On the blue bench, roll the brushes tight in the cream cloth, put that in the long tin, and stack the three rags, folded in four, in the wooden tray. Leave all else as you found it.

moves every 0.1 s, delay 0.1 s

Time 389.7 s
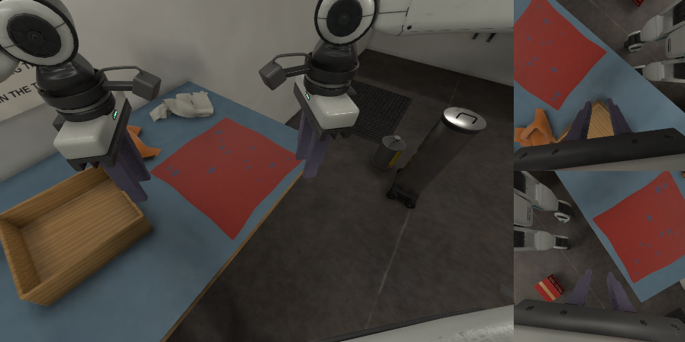C550 R524589327500600500483500599037e595513301 L447589313500600500517500401037e386537272 E490550

R500500500500501499500 B500500419
B500500420
R500500500500500500500 B501500422
R500500500 B501500425
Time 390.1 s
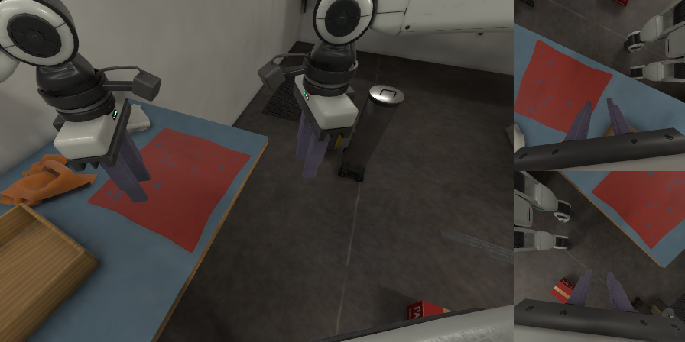C550 R524589327500600500484500599037e597513299 L446589313500600500517500401037e388537275 E490550

B501500428
B501500432
B501500436
L499500500 B501500440
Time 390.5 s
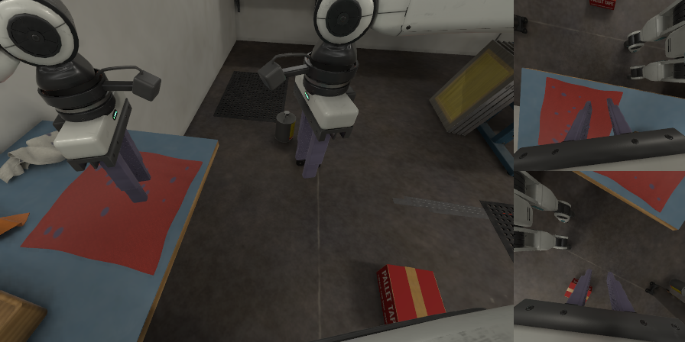C550 R524589327500600500483500599037e595513301 L446589313500600500517500401037e386537272 E490550

B500500444
B500500449
B500500455
B501500461
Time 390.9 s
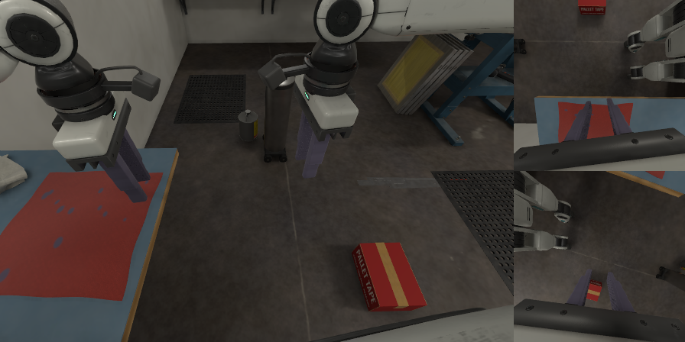C550 R524589327500600500483500599037e595513301 L446589313500600500517500401037e386537272 E490550

R499500500 B501500467
L499500500 B500500474
B500500480
B500500487
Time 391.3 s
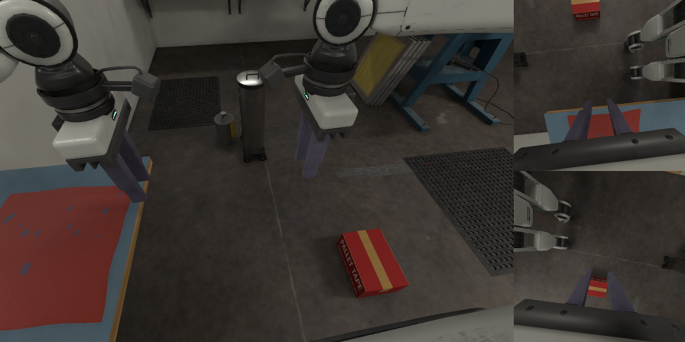C550 R524589326500600500483500599037e594513301 L446589313500600500517500401037e386537271 E490550

R499500501 B500500494
B504500498
L499500499 B514500500
B527500500
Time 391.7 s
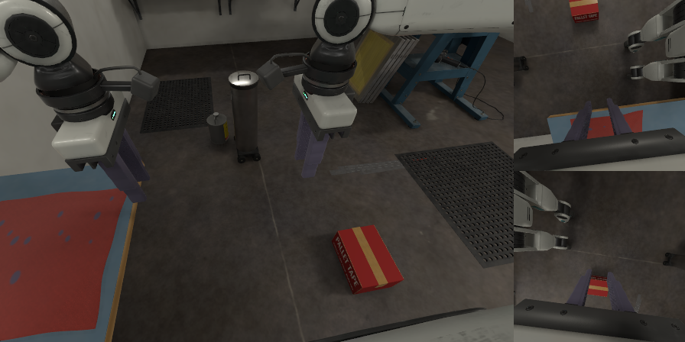C550 R524589327500600500483500599037e594513302 L446589313500600500517500401037e386537272 E490550

B539500500
B548500500
B556500500
B560500500
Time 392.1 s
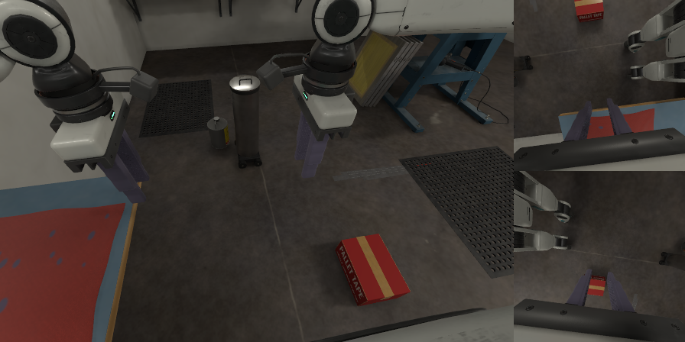C550 R524589327500600500483500599037e594513302 L446589313500600500517500401037e385537271 E490550

B561500500
B559500499
B555500499
B547500500
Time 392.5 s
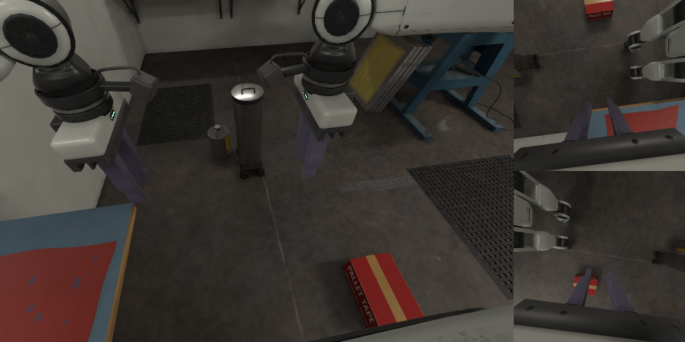C550 R524589327500600500483500599037e594513301 L446589313500600500517500401037e386537271 E490550

B537500500
R500499498 B525500500
B512500500
B503500502
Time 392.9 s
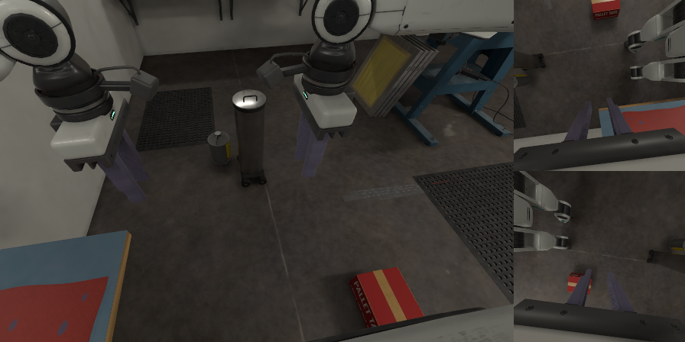C550 R524589326500600500483500599037e594513301 L446589313500600499517499401037e386537271 E490550

B499500508
B499500515
B500500523
B501500530
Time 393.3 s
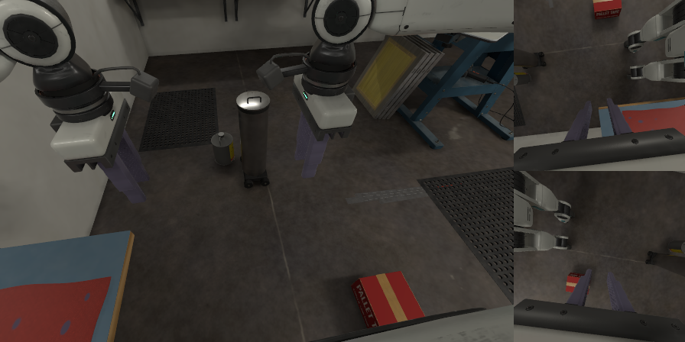C550 R524589327500600500483500599037e594513302 L446589313500600500517500401037e385537271 E490550

R499500500500499500500 B501500537
B501500543
L499500500 B501500550
B501500556
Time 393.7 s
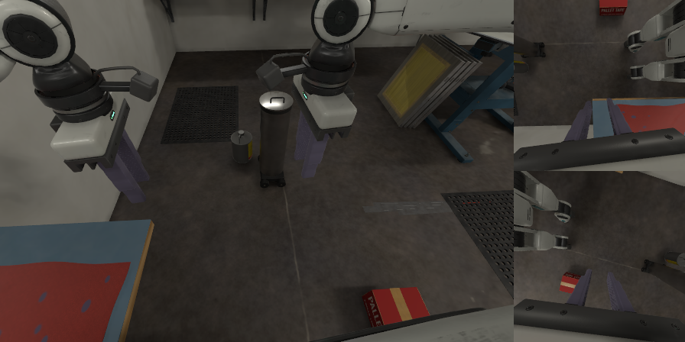C550 R523589327500600500483500598037e594513302 L446589313500600500517500401037e385537271 E490550

B501500561
L500500499 B501500565
R499500500 B501500569
B501500573
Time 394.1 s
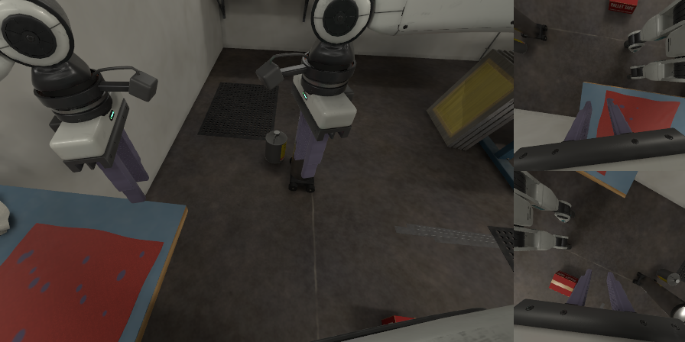C550 R523589327500600500483500598037e594513302 L446589313500600500517500401037e385537271 E490550

B501500576
L499500500 B501500579
B501500580
B501500581
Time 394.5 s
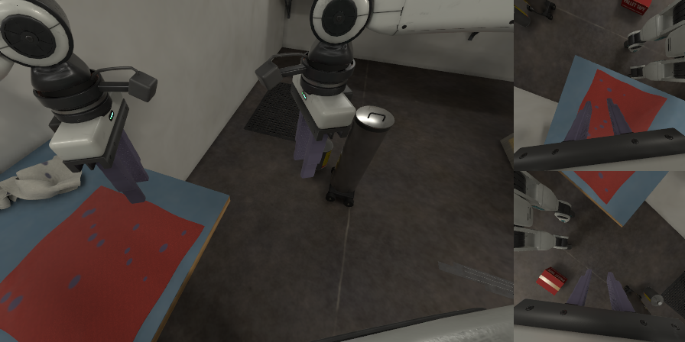C550 R523589327500600500483500598037e594513302 L446589313500600500517500401037e385537271 E490550

B501500581
B501500580
B501500579
B501500578
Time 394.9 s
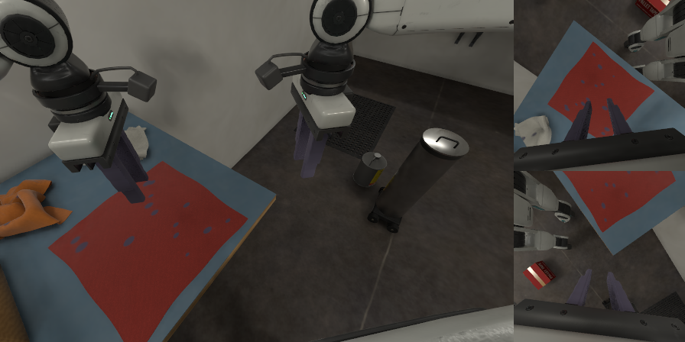C550 R523589327500600500483500598037e591513305 L446589313500600500517500401037e383537267 E490550

B501500575
B501500571
B501500568
B501500563
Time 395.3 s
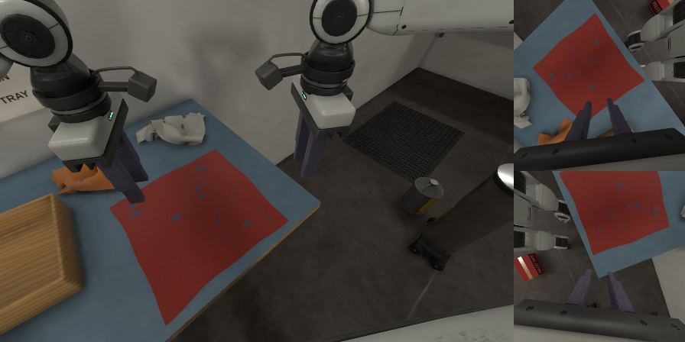C550 R523589327500600500483500598037e594513302 L446589313500600500517500401037e385537271 E490550

B501500558
R501500500 L501500500 B501500553
B500500547
B500500540
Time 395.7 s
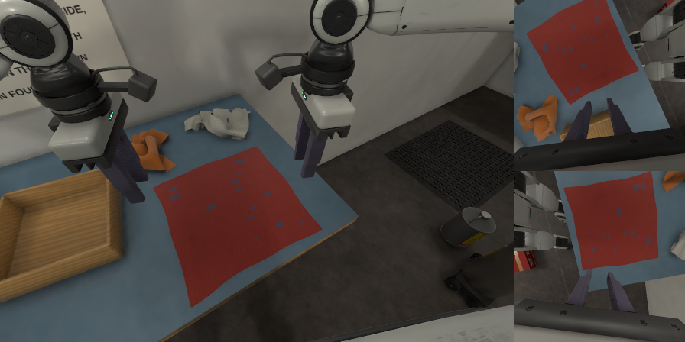C550 R523589327500600500483500598037e594513302 L446589313500600500517500401037e385537271 E490550

B501500533
B501500526
B500500519
R501500500 L501500500 B500500512
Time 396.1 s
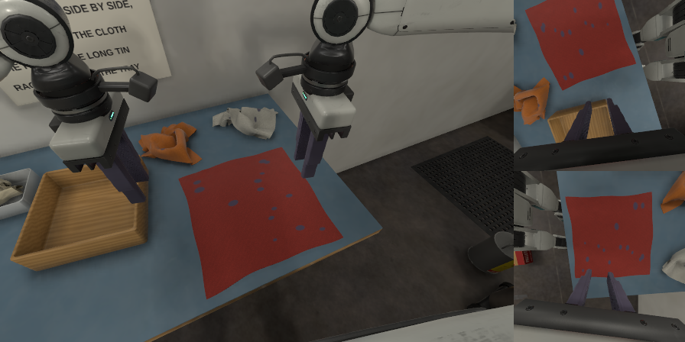C550 R523589327500600500483500598037e594513302 L446589313500600500517500401037e385537271 E490550

B500500506
R501500500 L501500501 B504500511
B510501527
R498500501 L498501501 B517501545
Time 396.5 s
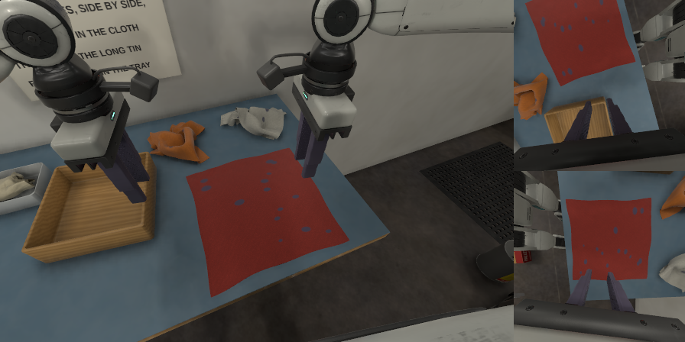C550 R524589327500600500483500598037e594513302 L446589313500600500517500401037e385537272 E490550

B520501555
B521501556
L500499499 B518501550
B513500537
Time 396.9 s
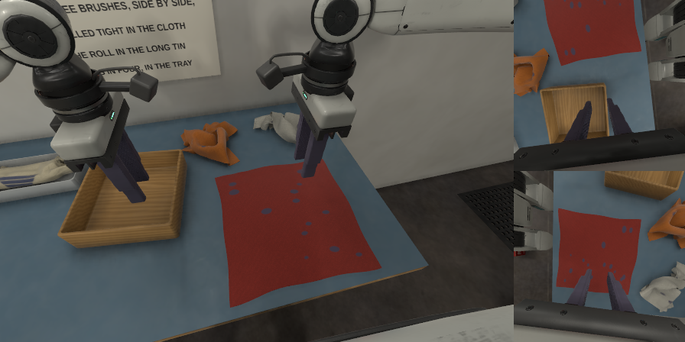C550 R523589327500600500483500598037e594513301 L446589313500600500517500401037e385537271 E490550

B507500519
L502499499
R502500499 L502500500
L501500500
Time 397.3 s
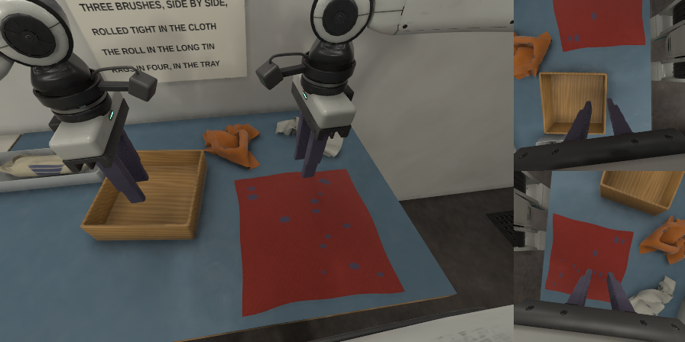C550 R524589327500600500483500598037e594513301 L446589313500600500517500401037e385537271 E490550

hold
hold
R522505497500501500500 L520505499
R543509494 L539509497500501500500
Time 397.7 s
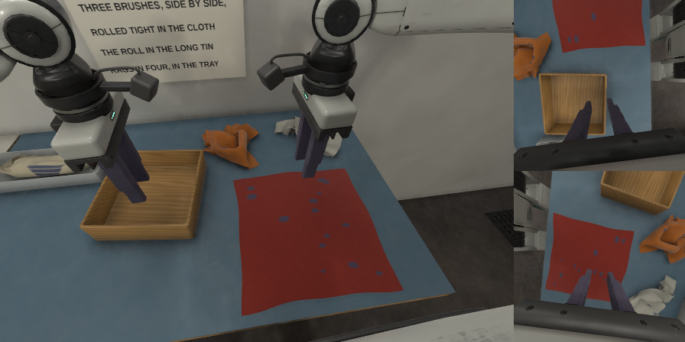C550 R524589327500600500483500598037e594513301 L446589313500600500517500401037e386537271 E490550

R549512493500501500500 L545511496
R546513493500501500500e535512475 L542512497500501500500
R541513494500501500500e530511475 L537513498
R538513495 L535514498500501500500
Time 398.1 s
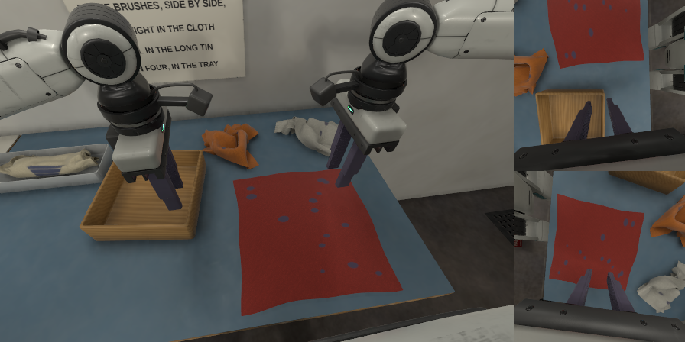C550 R543594324500600500484500599037e611519291 L464594312500600500516500401037e397539281 E490550

R534514496500501499500 L532514497500502500500
R529515496500502499500 L528514498
R523515496 L523515499
R519516497 L519516499501501499500
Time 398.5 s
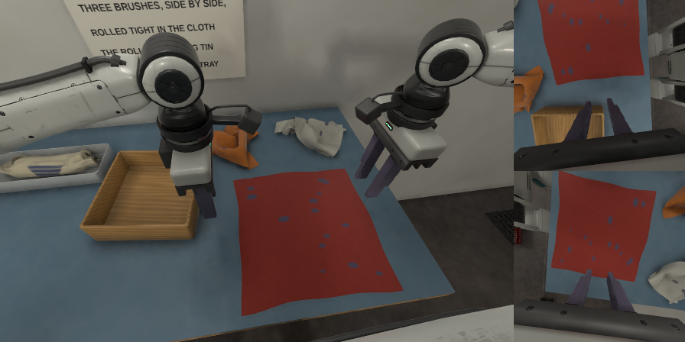C550 R558600321500600501486499599037e622525281 L478600311499600500514500401037e408542287 E490550

R515516498 L516517499
R512517499500501500500 L513517499500501500500
R510518499 L512518499
R509519499500501500500 L511519500
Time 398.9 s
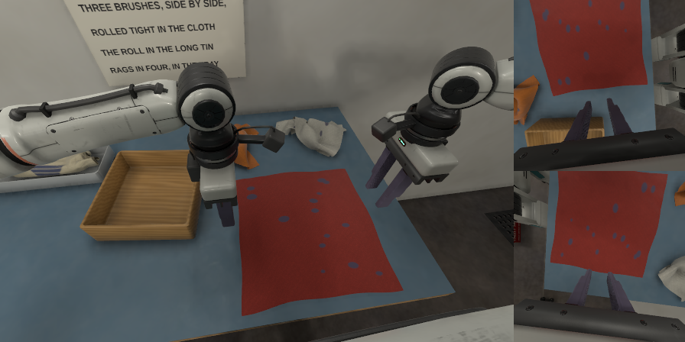C550 R566608320500600500487500599037e626529276 L485608310500600500512500401037e414546289 E490550

R508520499 L509520499e506507501
R506520499 L508521499
R505521500500501499500 L505521500500501500500
R503521500 L503520500
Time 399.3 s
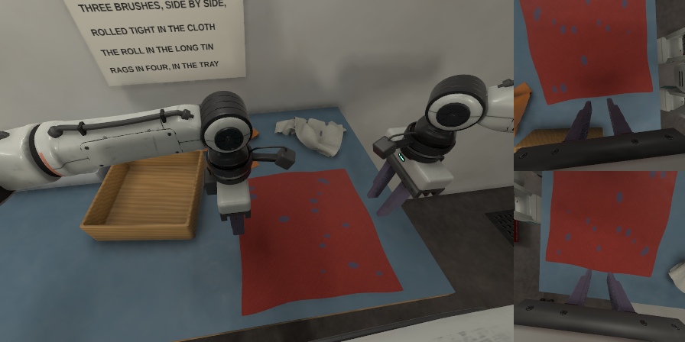C550 R569617320500600500488500599037e627532274 L490617310500600500512500401037e418550289 E490550

R501513500 L501513500
hold
hold
hold
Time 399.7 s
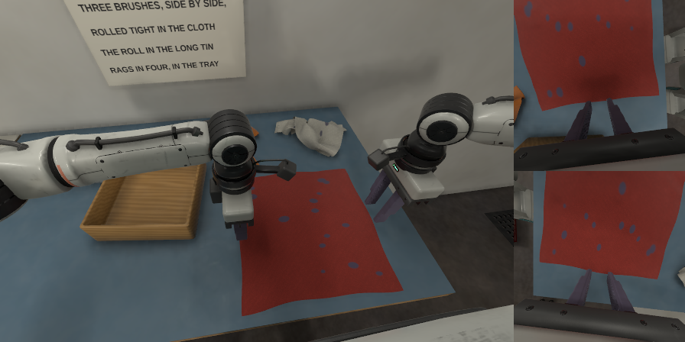C550 R570622320500600500489500599037e626533275 L491622310500600500511500401037e419553289 E490550

R501507501500500500503e499498502 L500507501500500500503
R502514502 L501514502
R502515502 L501515501
R502513501 L500513502
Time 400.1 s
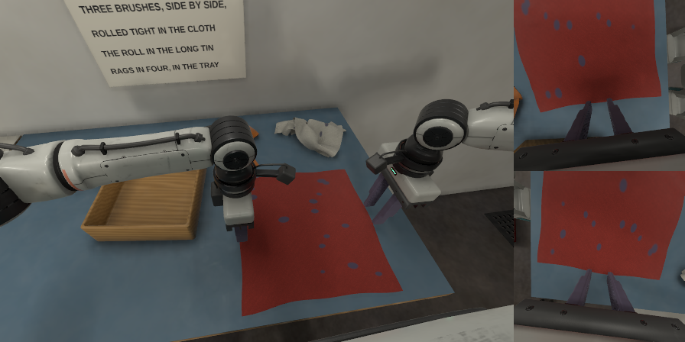C550 R570626320500600500489500599037e626534276 L491626310500600500511500401037e419555289 E490550

R501510500 L500511501
R500508500 L500509500
R500507500 L500507500
R500506500 L500505500
